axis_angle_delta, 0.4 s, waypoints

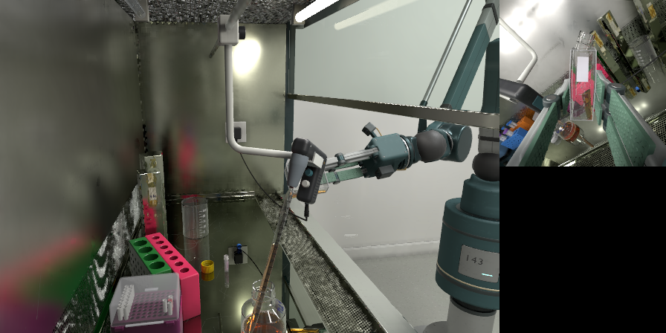R 774 -359 248, 71 -68 -16, -61 -48 -63, 39. Camera 1542 -10 458, -79 -57 -23, -59 81 -1

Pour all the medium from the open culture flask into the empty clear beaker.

position: 1.5 -9.4 -0.5; rotation: 0.98 -0.17 0.11 11.4; gripper: 3.3
